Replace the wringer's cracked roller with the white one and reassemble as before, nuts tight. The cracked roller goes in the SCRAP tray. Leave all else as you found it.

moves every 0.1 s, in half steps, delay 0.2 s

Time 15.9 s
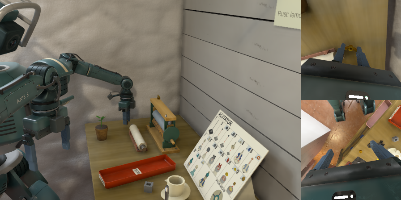C520 R435603422501600500543500590110e412558351 L471662611500600500527500596034e406577590

hold
L502514498500504500500
L502530498500510500500
L502532498
L500524500500504500500
L498512500
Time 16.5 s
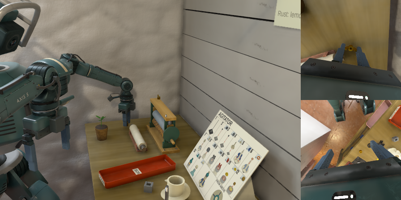C520 R435603422501600500543500590110e412558351 L472666611500600499531500595034e408579590

hold
hold
L500502500500500500514
hold
hold
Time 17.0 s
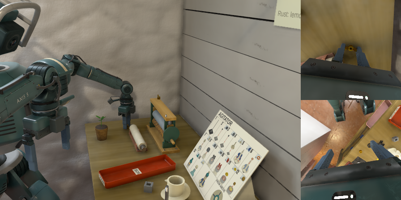C520 R435603422501600500543500590110e412558351 L471668611500600500532500595034e408579590

hold
L500488500e496502500
L500470500e484500499
L504446500500496500500e486488501
Re500500500 L510422500500488500500e488478498
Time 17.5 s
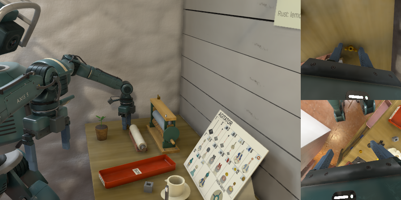C520 R435603422501600500543500590110e412558351 L471667611500600500532500595048e407579590

L522408499500480500500e496476498
L534408499500474500500e514484501
L548412498498470500500
L560418498498468500500
L568426497500468502500
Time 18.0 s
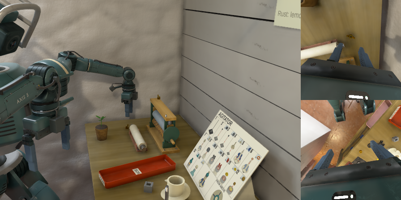C520 R435603422501600500543500590110e412558351 L477645611500600500517500599048e408574590

L574430497500468502500
L578432497500468500500
L578436497500468500500
L580444497500474500500
L578458497500482500500
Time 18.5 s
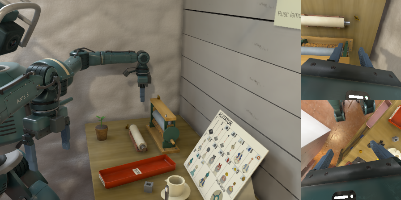C520 R435603422501600500543500590110e412558351 L496625610500600499487501599048e427573589

L564486498500490500500
L542518498
L522536501
L508540502
L502528500
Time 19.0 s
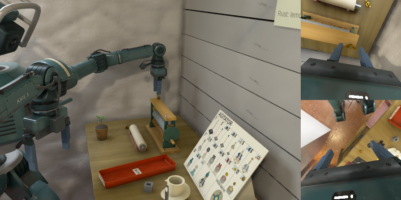C520 R435603422501600500543500590110e412558351 L512621610500600499475501597048e443575584

L500512500
hold
hold
L502500504
L502500506502500498500
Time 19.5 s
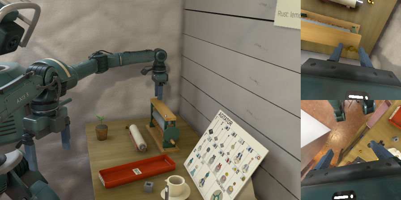C520 R435603422501600500543500590110e412558351 L513626610500600499475501597048e443575584

L498500502
L492500498
L486500491
L479500485
L487498472
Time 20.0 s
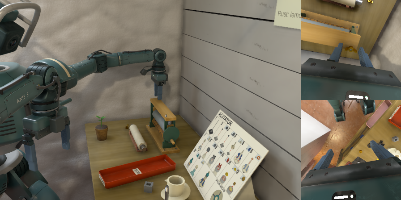C520 R435603422501600500543500590110e412558351 L512626609501600500475500597048e440574585

L499498462
L508500460
L513500467
L521500479
L530500491
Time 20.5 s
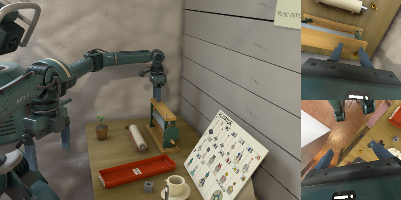C520 R435603422501600500543500590110e412558351 L511626602501600500475500597048e437573586

L538500503
L551500512
L535502521
L513502526
L497500528
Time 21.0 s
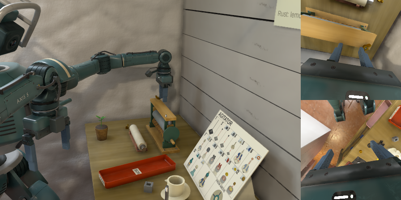C520 R435603422501600500543500590110e412558351 L520626602500600500475500597048e448576582

L487500529500500500500
L473500521
L460500510
L452500498
L457500482
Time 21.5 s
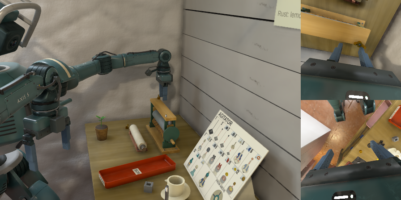C520 R435603422501600500543500590110e412558351 L516626607501600500476500597048e444575583

L477500475
L495500470e486504505
L507500472
L517500473
L531500485
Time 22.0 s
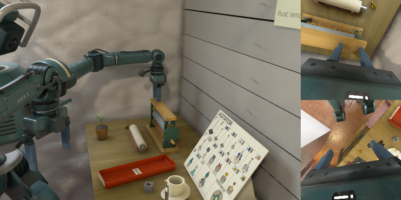C520 R435603422501600500543500590110e412558351 L511626602501600500475500597048e437574586

L542500498
L544500510
L531500519
L513500528
L499500532
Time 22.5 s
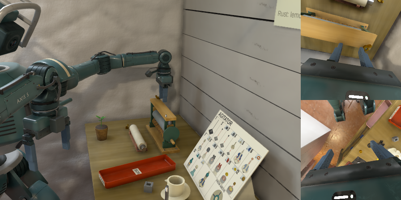C520 R435603422501600500543500590110e412558351 L520626602500600499475501597048e447576582

L487500529
L477500521
L464500509
L450500498
L457500484
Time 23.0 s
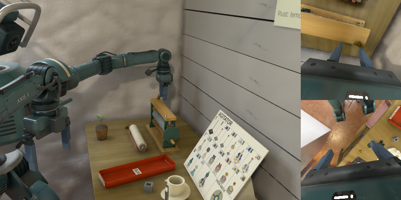C520 R435603422501600500543500590110e412558351 L517625607501600500476501597048e445575583

L475500477
L493500472
L507500468
L519500473
L527500483
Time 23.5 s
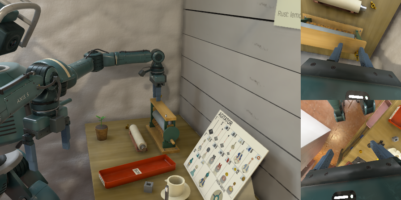C520 R435603422501600500543500590110e412558351 L511626602500600500475500597048e437574586

L538500497
L548500508
L537502519
L517500525
L499500530
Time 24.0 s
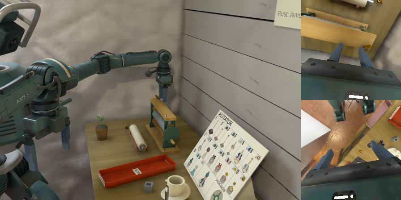C520 R435603422501600500543500590110e412558351 L520626602500600499475501597048e447576582

L489500528
L477500523
L466500511
L454500500
L455500486
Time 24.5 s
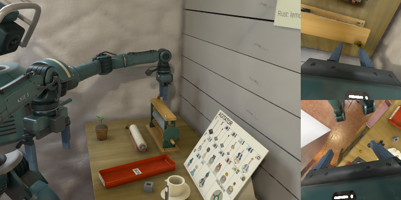C520 R435603422501600500543500590110e412558351 L517625607501600500476500597048e445575583

L473500477
L491500470
L505500470
L515500471
L529500483
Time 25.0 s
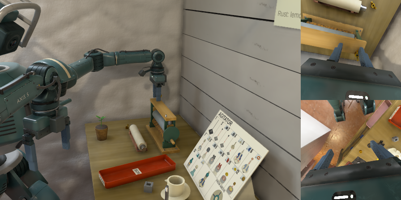C520 R435603422501600500543500590110e412558351 L511625602500600500475500597048e437573586

L540500494
L544500508
L535502519
L517500525
L503500530
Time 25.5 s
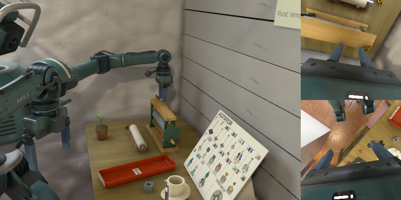C520 R435603422501600500543500590110e412558351 L519625602500600499475501597048e447576582

L493500528
L487500527
L487500515
L488500508
L492500512
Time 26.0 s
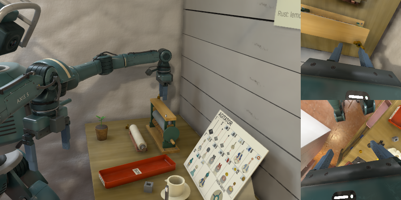C520 R435603422501600500543500590110e412558351 L518625608500600500475501597048e448576582

L493500518
L484500513
L476500503
L482500499
hold
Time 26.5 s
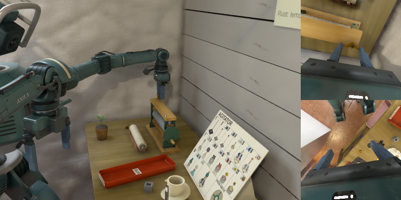C520 R435603422501600500543500590110e412558351 L514625611500600500475500597048e444575584

hold
hold
L500498500500500500460
L500500500500500500460
L500500500500500500460
L500500500500500500465
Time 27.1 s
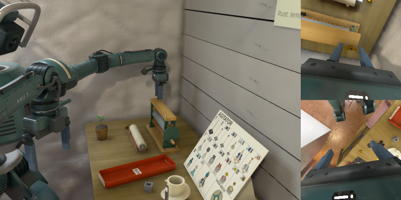C520 R435603422501600500543500590110e412558351 L513625610500600500475500597040e443575584

L500496500
L500478498
L498460494
L491450474
L484454453500498500500e468496511
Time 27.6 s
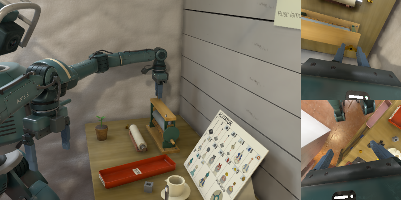C520 R435603422501600500543500590110e412558351 L513622610500600500475500597034e443574584

L475476427500488500500e457498516
L470504409500478500500e449498516
L468528403500468500500
L468540403498464500500
L468548405498462502500
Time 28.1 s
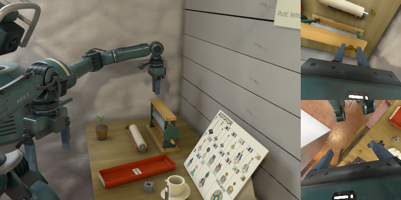C520 R435603422501600500543500590110e412558351 L507617593501600501465500594034e432573588

L470550407498462502500
L472554407498462500500
L470556409498462500500
L471556411498462500500e504508500
L473556413500462500500
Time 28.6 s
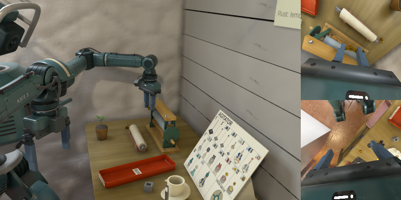C520 R435603422501600500543500590110e412558351 L499630568500600500435500576034e427572588

L475556413500462500500
L473558413500462500500
L473560415498462498500
L473562417498464498500
L475566421500466500500
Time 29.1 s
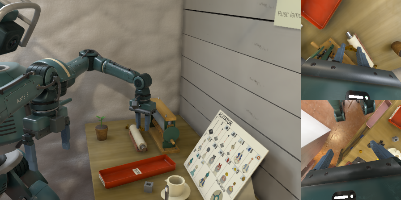C520 R435603422501600500543500590110e412558351 L491645544500600500413500549034e433573587

L479564431500472500500
L486554451500482500500
L491540472
L498522490
L500508498498498500500
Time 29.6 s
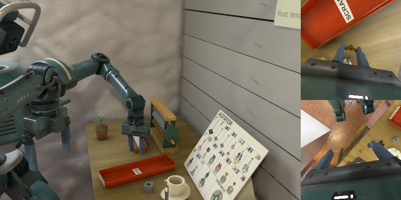C520 R435603422501600500543500590110e412558351 L486661527500600500404500528034e445577583

hold
hold
L500512500502502500500
L500522500
L500524500502500500500
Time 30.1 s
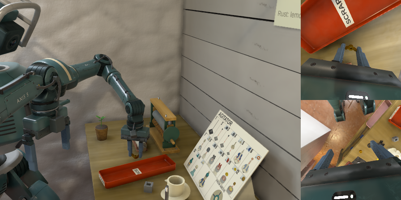C520 R435603422501600500543500590110e412558351 L485663527500600499404500527034e446578583

L500520500
hold
hold
hold
L500500500500500500525
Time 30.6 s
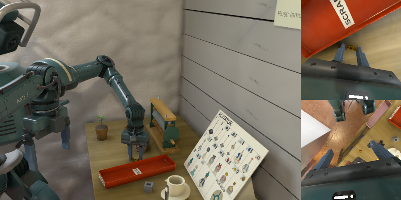C520 R435603422501600500543500590110e412558351 L485668527500600501404500527034e448579582

hold
hold
hold
hold
hold
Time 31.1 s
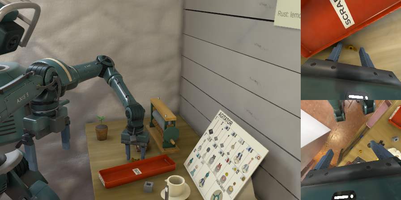C520 R435603422501600500543500590110e412558351 L485668527500600501404500527059e448579582

L500488500
L500468500
L500440502
L502416508500498500500
L509402518500490500500
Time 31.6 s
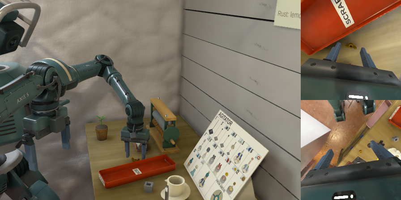C520 R435603422501600500543500590110e412558351 L485663527500600501404500527059e447578582

L515400529500480500500e461492516
L522406541500472500500e462498513
L528414555498470502500
L537426569498470502500
L543440578500470500500
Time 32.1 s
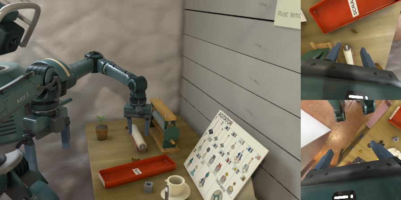C520 R435603422501600500543500590110e412558351 L490636536500600500400500509059e436575587

L545452584500470500500
L549460586500470500500
L552466590500472500500
L550470590500478500500
L550478590500486500500
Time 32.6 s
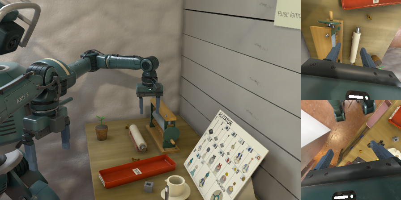C520 R435603422501600500543500590110e412558351 L503623558500600499402500482059e434574587

L552490590
L545514578502498498500
L532538557
L517550531502500500500
L508546512
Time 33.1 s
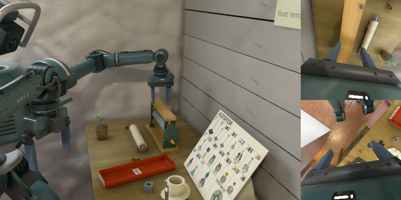C520 R435603422501600500543500590110e412558351 L515623579500600499403500475059e440574585

L502532502
L500516500
hold
hold
hold
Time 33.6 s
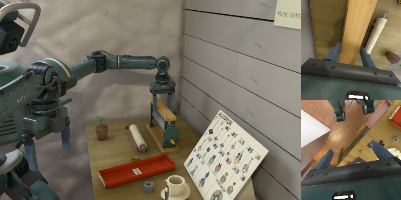C520 R435603422501600500543500590110e412558351 L516630581500600500403500475059e441575585

L500500500500500500460
L500500500500500500460
L500500500500500500460
L498500498500500500460
L500500498500500500490
L498500500500500500490
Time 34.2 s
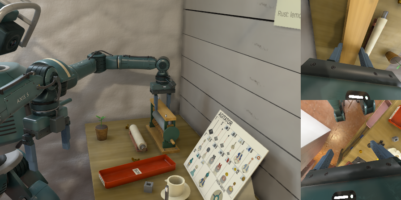C520 R435603422501600500543500590110e412558351 L516630581501600500403500475048e441575585

L500488500500500500490
L500468500
L498450498e500506502
L490440494e496506502
L469454485500502500500
L445482472500504500500
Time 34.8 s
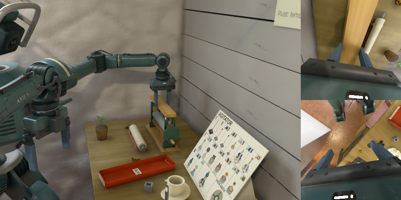C520 R435603422501600500543500590110e412558351 L516623580501600500403500475048e441575585

L429518465500506500500
L420544461500508500500
L418558459500510500500
L420564459500510502500e432496509
L422570461500510502500e442496504
